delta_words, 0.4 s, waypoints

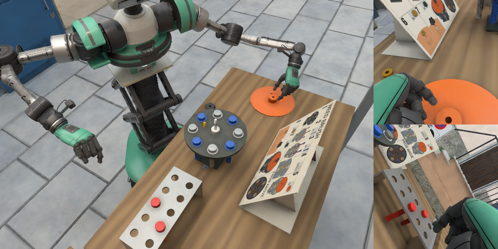R -342 714 483, 20 87 -45, 92 -32 -21, 27, tips 15 18 124, 15 76 125, 7 44 74, -10 40 66, -21 39 60. L 388 917 972, -45 89 -4, -7 0 100, 36, tips 15 -12 124, 15 -82 125, 6 -44 74, -10 -40 66, -21 -39 60. Base. Camera 966, -4 76 65, 100 5 0

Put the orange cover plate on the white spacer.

R right 0 open 1t500500500i500501500m500500499r500500500l500500500 L left 12 down 26 near 3 tipaway 0 open 1t500500500i500500500m500500500r500500500l500500500 B500500500
